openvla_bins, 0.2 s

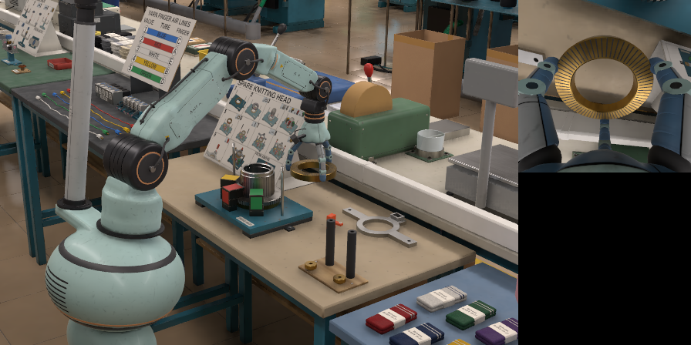R 163 -14 2401, 0 93 36, -31 -34 89, 133, tips 0 -75 147, 64 36 148, -64 37 147. Base. Camera 937, 0 -94 -35

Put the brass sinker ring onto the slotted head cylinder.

114 104 101 127 134 130 211 128 128 128 128 128 128 128 128 128 128 128 128
